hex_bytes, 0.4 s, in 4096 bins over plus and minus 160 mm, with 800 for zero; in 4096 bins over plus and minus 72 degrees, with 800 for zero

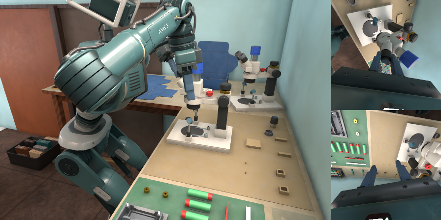R 65 218 604, 17 98 0, -3 0 100, 54. L 55 223 838, 37 76 -53, 62 -63 -47, 27. Base. Camera 472, 0 41 91, 100 1 0

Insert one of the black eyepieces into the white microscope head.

8008008008008008008308027FE8087FD7FD802A58800800800
